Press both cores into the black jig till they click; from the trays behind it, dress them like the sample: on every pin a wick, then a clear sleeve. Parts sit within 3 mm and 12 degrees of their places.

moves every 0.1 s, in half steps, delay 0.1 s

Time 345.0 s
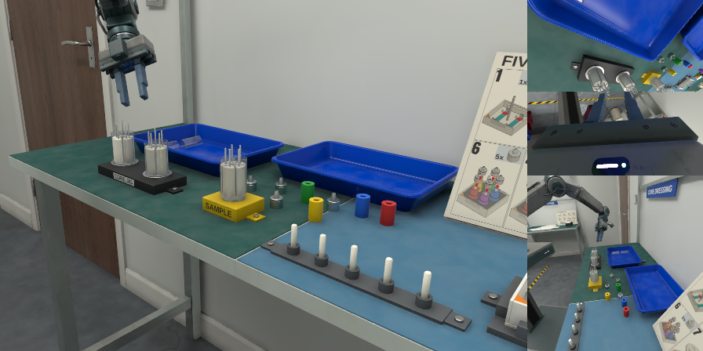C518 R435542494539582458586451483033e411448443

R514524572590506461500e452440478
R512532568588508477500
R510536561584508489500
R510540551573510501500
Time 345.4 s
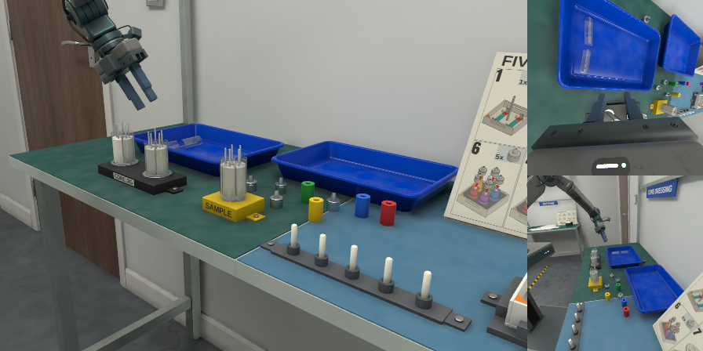C518 R438547506555584502574453452033e403439440

R508540543563510509500
R507542535552510513500
R504546528543508516500
R505552521535508516500e513530519
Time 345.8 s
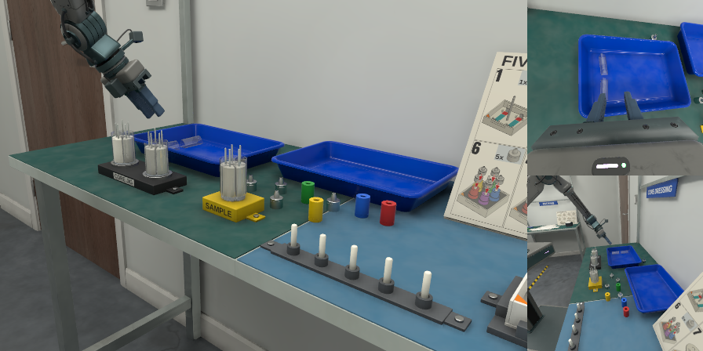C518 R439556515552579533572481433033e400441442

R505554514527508514500
R503544510517504510500
R501530506511502505500
R499516502
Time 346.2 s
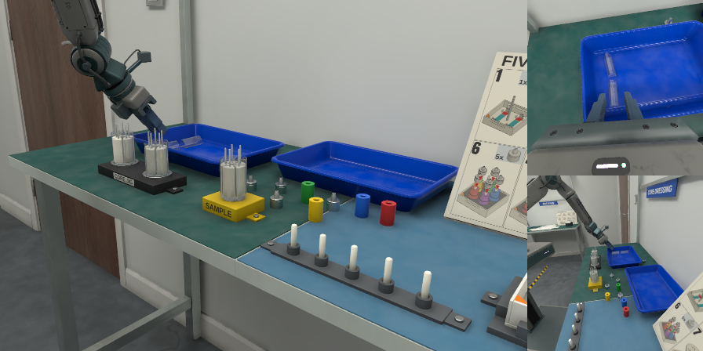C518 R440566517546577544570499428033e406447445

hold
hold
hold
hold
R499510502
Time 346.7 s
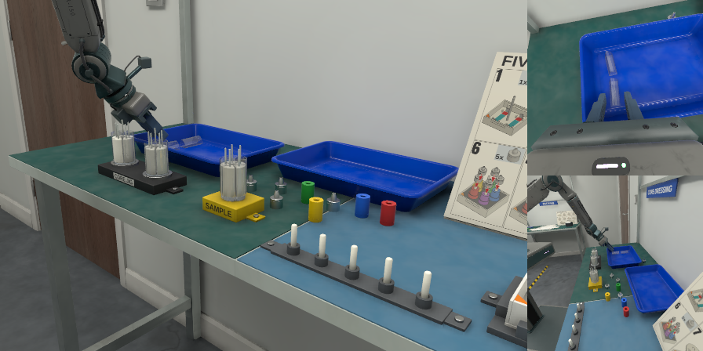C518 R440567518546577545570500428033e406448445

R499522502500498500500
R499532502
R502532501500498500493
R500530500
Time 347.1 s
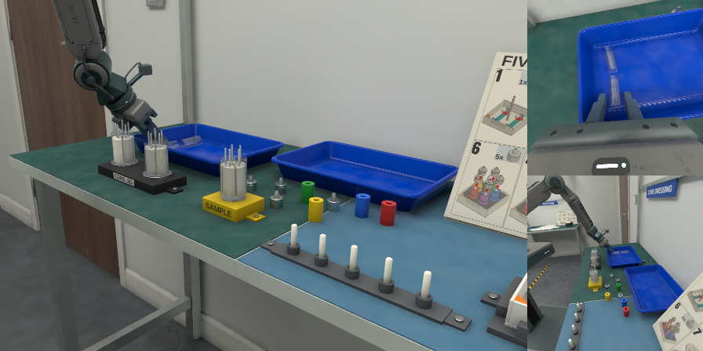C518 R440572518546577545570500429026e408452447

R500522500
R500514500
R500506500
hold
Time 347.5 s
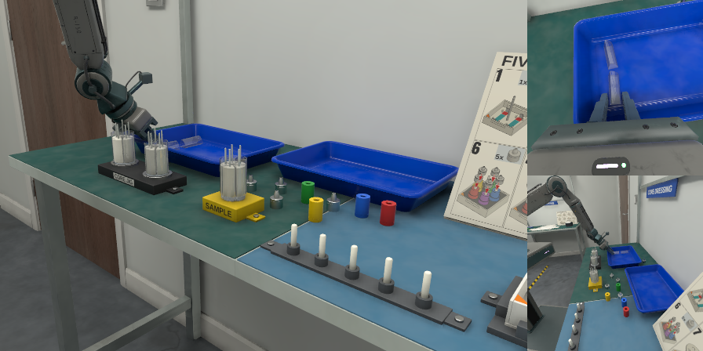C518 R440575518546576545571500429026e409454448

hold
R500502500500500500497
R500500500
R500500500499500502497
hold
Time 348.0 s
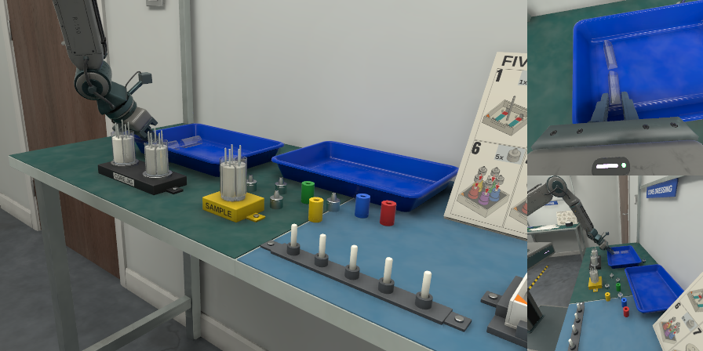C518 R440575518546576545571500429021e409454448

R500500500500500500497
hold
hold
hold
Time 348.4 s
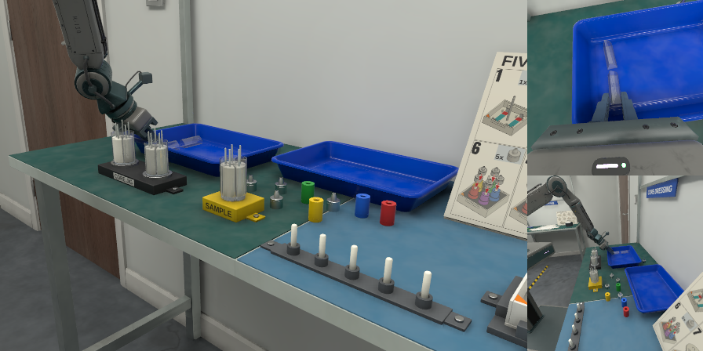C518 R440575518546577545571499429020e409454448

R500492500
R500484500500498500500
R502466497498490496500e489472487
R501452491494480491500
R502436484491462481500
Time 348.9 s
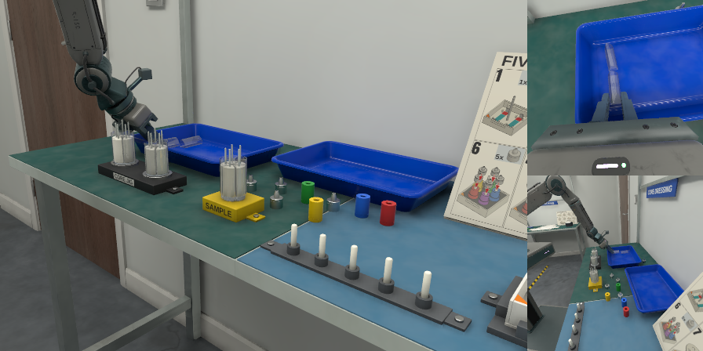C518 R440571518545576546574497433020e407449445

R504428478488446472500
R505428469485430462500
R503432465484420457500
R503442462484416451500
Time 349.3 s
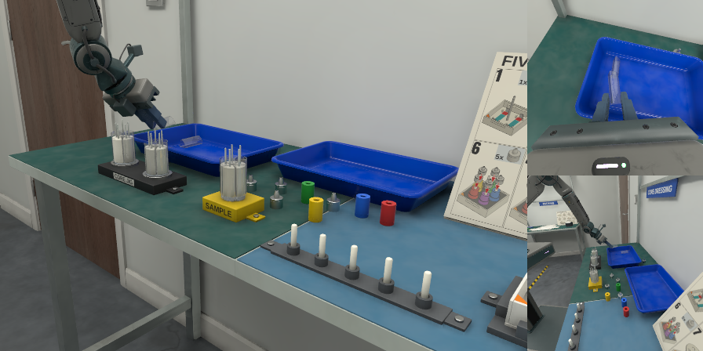C518 R440556512540572557591474469020e410437434

R503450462484414447500
R499456464487414443500e526466447
R499460464491416441500e522470449
R496464465492416440500e518474454
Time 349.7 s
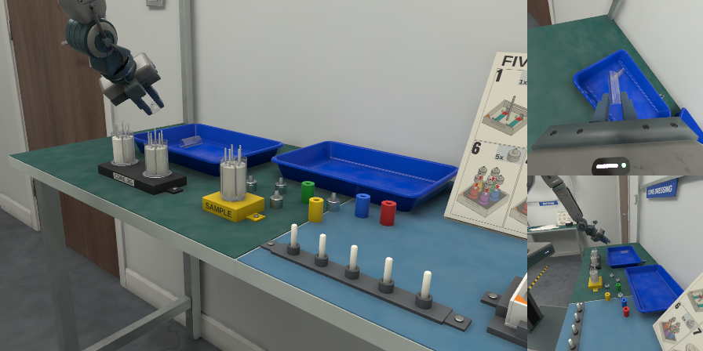C518 R440546505527566570575440527020e415429423

R493468465493418438500
R491470464494418436500
R489472465497418436500
R489474465500418436500
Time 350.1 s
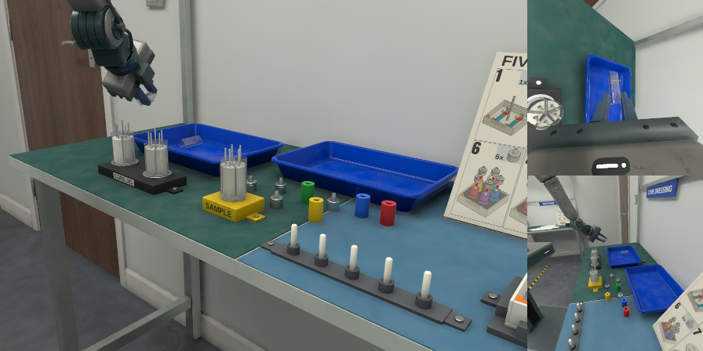C518 R439540497512561578516421559020e418424414

R486478465500420436500
R483480465502420435500e495486476
R481482464504420436500e493488483
R479486460507418439500
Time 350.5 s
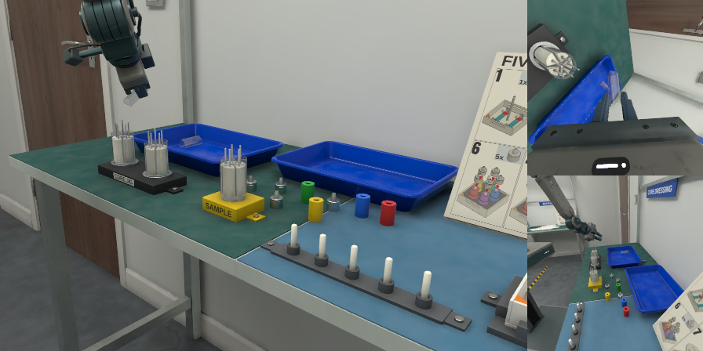C518 R436535490494560580447430548020e417421409

R479488460510418438500
R479494460513418441500
R479496460517420443500
R481502462516424450500
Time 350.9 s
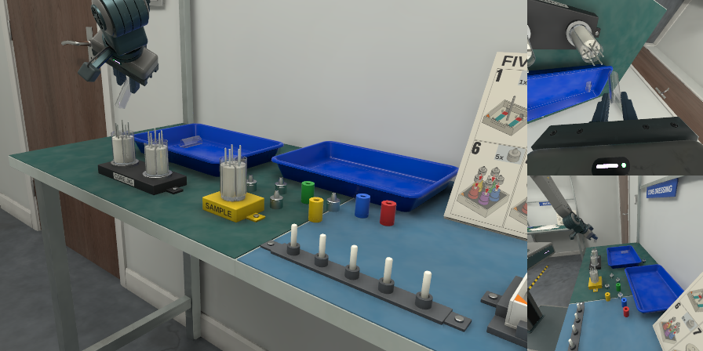C518 R432533482475561575408462500020e418420406

R485504467516432457500
R488510476513448468500
R492512484512462477500
R496512492508478486500
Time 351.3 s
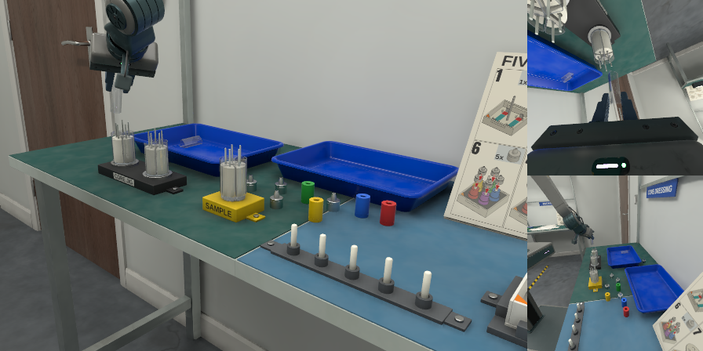C518 R429534476461563567410490457020e420421406

R498508496503490492500
R498504499
R498502499500498500500
R500500500
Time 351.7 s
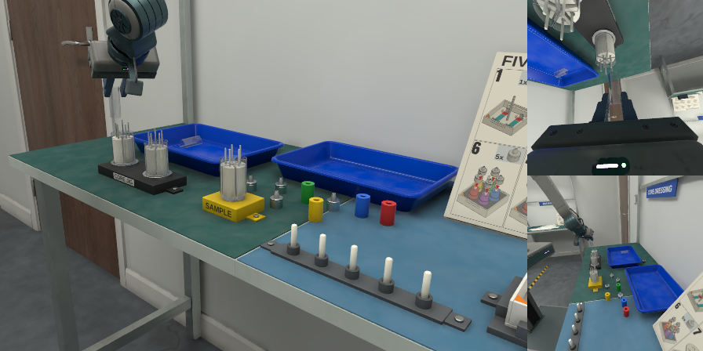C518 R428536475459564565414496450020e421422406

hold
hold
hold
hold
R498508499498498499500
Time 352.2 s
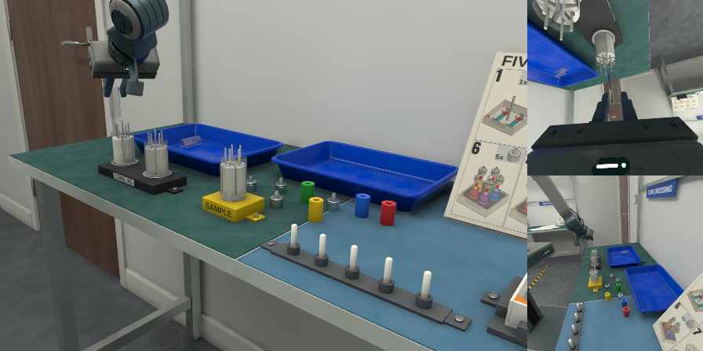C518 R428536475459564565414496449020e421422406

R497516498500496497500
R498522499500494497500
R500524497
R501526498
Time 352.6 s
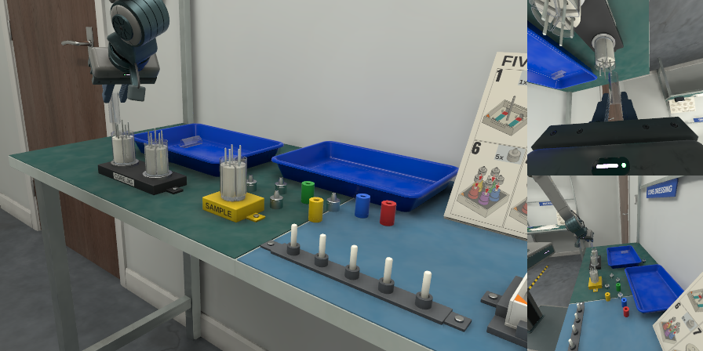C518 R428540474457565563416497447020e423424408

R500526500
R500522500
R500518500
R502512501500496500500
